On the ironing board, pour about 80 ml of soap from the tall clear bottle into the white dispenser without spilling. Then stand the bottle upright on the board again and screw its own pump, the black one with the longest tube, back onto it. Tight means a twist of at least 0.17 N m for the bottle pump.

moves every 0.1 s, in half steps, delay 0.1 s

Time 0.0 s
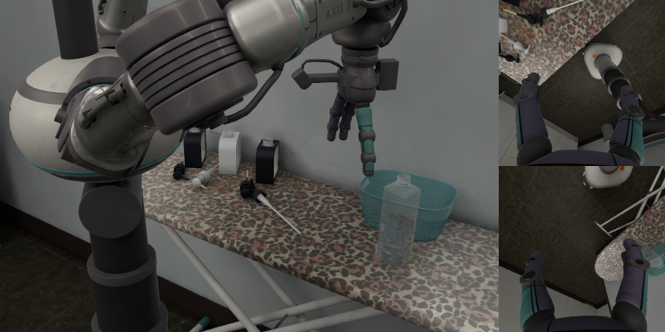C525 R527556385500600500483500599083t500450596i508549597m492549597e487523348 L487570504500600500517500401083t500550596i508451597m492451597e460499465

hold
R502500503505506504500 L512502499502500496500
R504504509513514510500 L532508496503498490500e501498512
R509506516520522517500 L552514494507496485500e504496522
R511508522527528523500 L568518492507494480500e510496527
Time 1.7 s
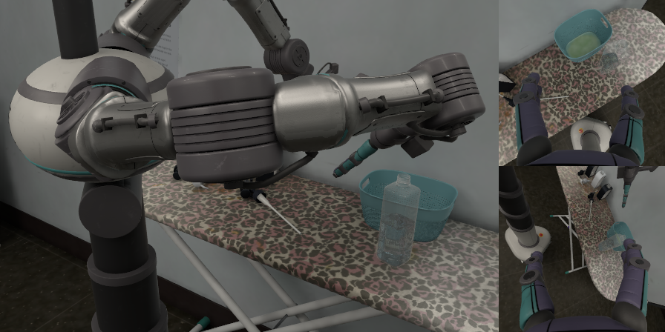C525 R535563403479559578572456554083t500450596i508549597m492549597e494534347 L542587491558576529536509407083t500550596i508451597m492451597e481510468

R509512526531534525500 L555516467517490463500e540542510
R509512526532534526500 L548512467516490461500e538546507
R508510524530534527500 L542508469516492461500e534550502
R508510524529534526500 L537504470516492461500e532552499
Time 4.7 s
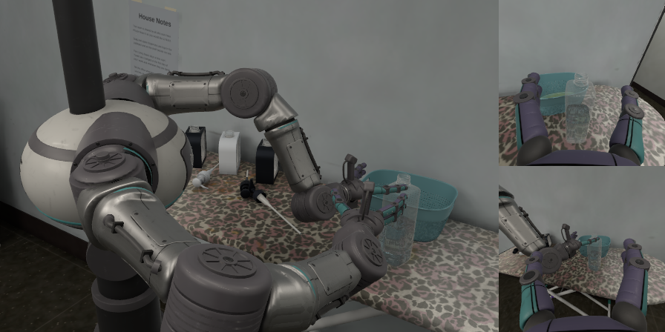C525 R542591419531500595595500469083t500450596i508549597m492549597e491574341 L562610472582500558558500418083t500550596i508451597m492451597e499566467

R500534500e500534500 L498534501e500534500
R498536501e500536500 L500534500e500536500
R498536501e500538500 L500534500e500536500
R500536500e500538500 L500536500e500538500
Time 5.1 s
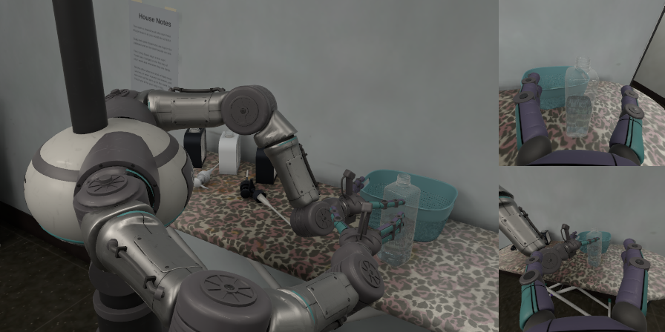C525 R542599419531500595595500469083t500450596i508549597m492549597e491582341 L562618472582500558558500418083t500550596i508451597m492451597e499573467

R500538500e500540500 L500538500e500540500
R500540500e500542500 L500542500e500542500
R500538500e500540500 L498538501e500538500
R500538500e500538500 L498538501e500538500
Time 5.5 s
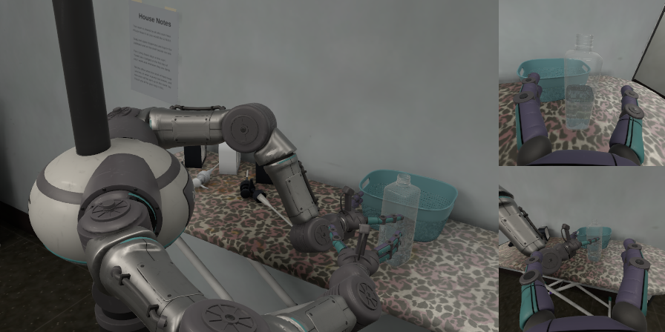C525 R542607419531500595595500469083t500450596i508549597m492549597e491590341 L562626472582500558558500418083t500550596i508451597m492451597e499582467

R498538501e500538500 L500538500e500538500
R498534501e499534498 L500534500e500534500
R499528498e499530498 L500528500e500530500
R499522498e499528498 L500522500e498524501
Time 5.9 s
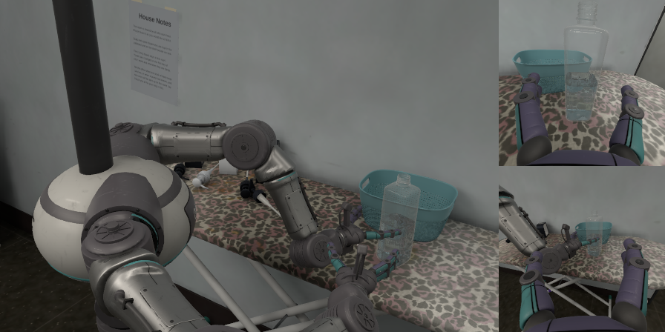C525 R542615419531500595595500469083t500450596i508549597m492549597e491598341 L562634472582500558558500418083t500550596i508451597m492451597e499590467

R500512500e499520498 L500512500e498514501
hold
hold
hold
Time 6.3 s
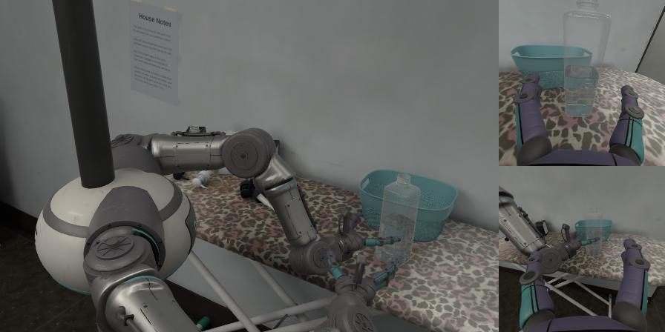C525 R542618419531500595595500469083t500450596i508549597m492549597e491602341 L562637472582500558558500418083t500550596i508451597m492451597e499593467

hold
L522508513500498500500t500498500i500502500m500502500e507524517
L546514528500494500500t500495500i500505500m500505500e512548533
L553512535501492502500t500495500i500505500m500505500e510554537
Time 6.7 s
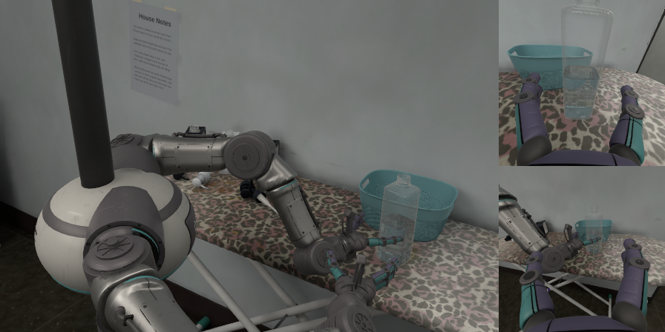C525 R542618418531500595595500469083t500450596i508549597m492549597e491602341 L565638474581500559559500419083t500549596i508452597m492452597e500595469

L548508534501494502500t500495500i500505500m500505500e509550528
L536504528t500496500i500504500m500504500e502536516
L524502519t500496500i500504500m500504500
L514498512i500504500m500504500
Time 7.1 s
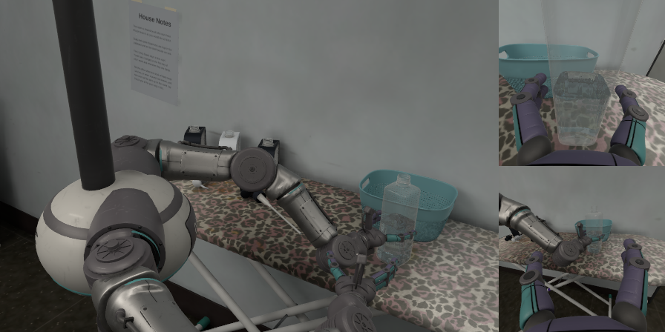C525 R542618419531500595595500469083t500450596i508549597m492549597e491603341 L574639480579500562562501421073t500543596i508458597m492458597e501605474

L508500507t500497500i500504500m500504500
Li500504500m500504500
Lt500497500i500504500m500504500
Lt500497500i500504500m500504500
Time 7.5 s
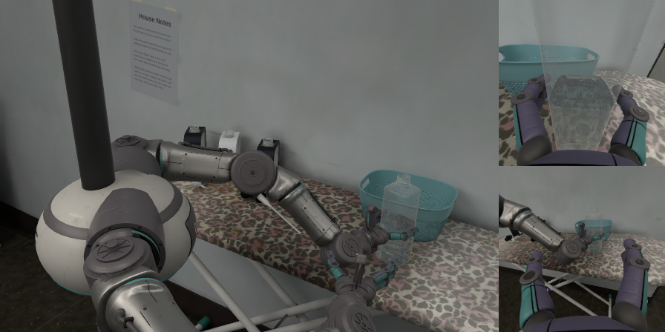C525 R542618419531500595595500469083t500450596i508549597m492549597e491603341 L576639482579500561561501421065t500539596i508463597m492463597e501607475

Lt500497500i500504500m500504500
Lt500497500i500504500m500504500
Lt500497500i500505500m500505500
Lt500497500
Lt500497500i500499500m500499500
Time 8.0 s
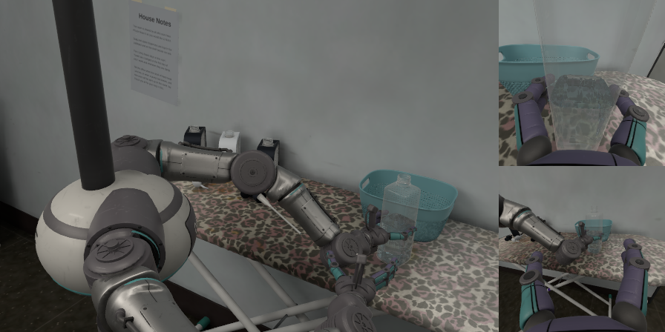C525 R542618419531500595595500469083t500450596i508549597m492549597e491603341 L576639482579500562562500421057t500535596i508467597m492467597e501606475

Li500503500m500503500
Lt500488500i500510500m500510500
Lt500479497i500518498m500518498
Lt500477496i500520497m500520497
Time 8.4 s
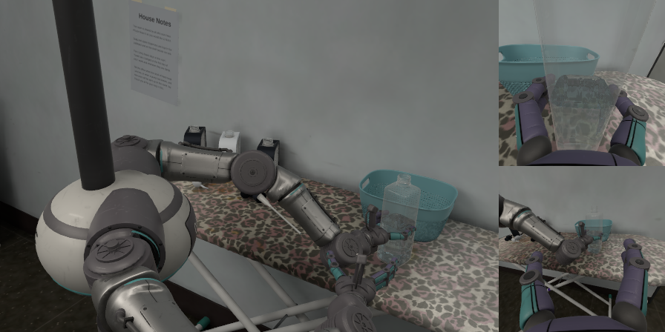C525 R542618419531500595595500469083t500450596i508549597m492549597e491603341 L576639482579500562562500421054t500533596i508468597m492468597e501606475

Lt500476496i500521497m500521497
Le501508512
Lt500477496e501514522
Le502520523
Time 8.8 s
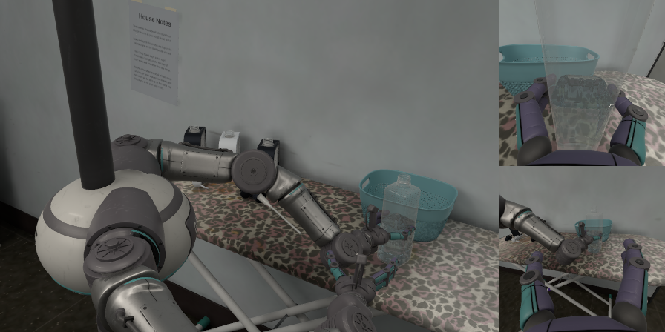C525 R542618419531500595595500469083t500450596i508549597m492549597e491603341 L576639482579500561561500421052t500532596i508469597m492469597e501607476

Le501520522
Le499524523
L500498500e499520518
L497476500e501492519
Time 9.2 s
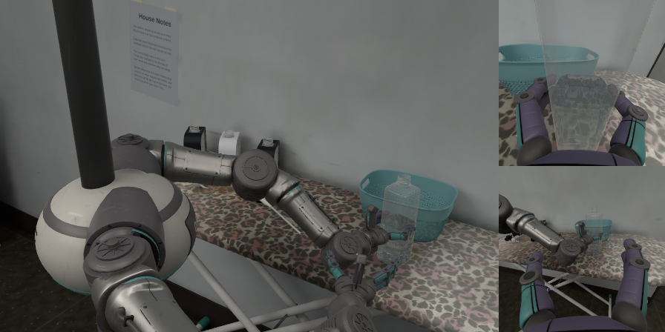C525 R542618419531500595595500469083t500450596i508549597m492549597e491603341 L576639482579500562562500421052t500532596i508469597m492470597e501611481

L493450498
L477432509496502498500
L459428528492506496500
L441450551489512496500
